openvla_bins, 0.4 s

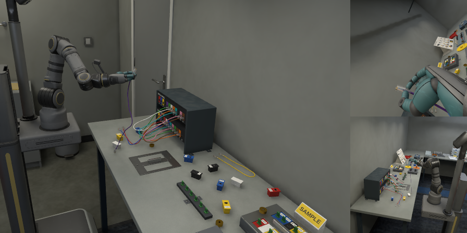R -183 -195 1245, 72 -35 60, 69 32 -65, 2, tips 16 28 91, 15 47 92, 6 38 52. Base. Camera 706, 5 -93 -36

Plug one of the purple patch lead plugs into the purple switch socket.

127 79 118 129 174 140 0 128 128 128 128 128 128 128 128 128 128 128 128
